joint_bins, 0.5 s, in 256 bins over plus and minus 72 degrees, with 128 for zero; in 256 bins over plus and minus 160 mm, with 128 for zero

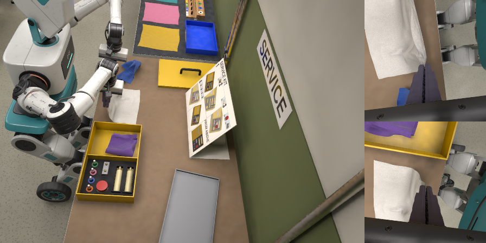R joints 124 45 -107 123 -56 79 -17, 315 -129 114, -13 14 -98, -99 0 13, 2. L joints 119 29 -100 117 -58 79 -8, 316 58 113, -12 -9 -99, -99 3 12, 2. Torso joints 239. Base. Camera 504 -1041 1131, 12 63 -77, 99 -4 13

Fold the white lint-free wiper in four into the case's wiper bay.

115 118 126 99 136 140 108 0 117 120 126 100 134 140 109 0 128 128 128 128
